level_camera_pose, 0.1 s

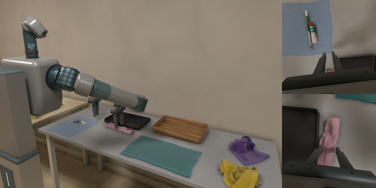R -172 691 1479, 2 100 3, -53 3 -85, 60. L -380 658 1611, -1 100 0, 44 0 90, 25. Base. Camera 1532, 0 28 96, 100 -1 0
R457673620502600503447503415060 L405664653499600500544500590025 B500500500

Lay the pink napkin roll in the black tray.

R457677620501600503447504415060 L405665653
